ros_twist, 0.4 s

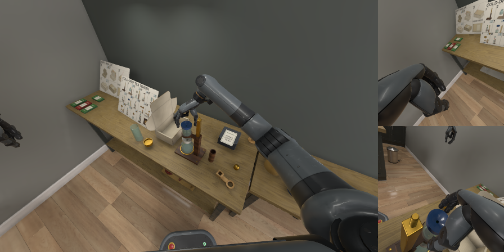R 600 -23 1022, -23 1 -97, 4 100 1, 73, tips 17 2 123, 28 92 125, 6 91 124, -13 41 63. L 442 595 1134, 1 0 -100, -77 -64 -1, 20, tips 17 -29 124, 25 -65 124, 6 -65 125, -13 -41 67. Base. Head -4 46. Camera 131 -5 1489, 69 -4 -72, -6 -100 0

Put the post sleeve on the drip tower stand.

right_twist: {linear: {x: 0.000, y: 0.000, z: 0.014}, angular: {x: 0.00, y: 0.00, z: 0.00}}
right_gripper: {position: 0.074}
right_thumb: {thumb_x: 0.000, thumb_y: 0.000, thumb_z: 0.000}
right_index: {index_x: 0.000, index_y: 0.000, index_z: 0.000}
right_middle: {middle_x: 0.000, middle_y: 0.000, middle_z: 0.000}
right_ring: {ring_x: 0.000, ring_y: 0.000, ring_z: 0.000}
left_twist: {linear: {x: 0.000, y: 0.000, z: 0.000}, angular: {x: 0.00, y: 0.00, z: 0.00}}
left_gripper: {position: 0.020}
left_thumb: {thumb_x: 0.000, thumb_y: 0.000, thumb_z: 0.000}
left_index: {index_x: 0.000, index_y: 0.000, index_z: 0.000}
left_middle: {middle_x: 0.000, middle_y: 0.000, middle_z: 0.000}
left_ring: {ring_x: 0.000, ring_y: 0.000, ring_z: 0.000}
cmd_vel: {linear: {x: 0.000, y: 0.000}, angular: {z: 0.000}}
head: {pan: 0.00, tilt: 0.00}
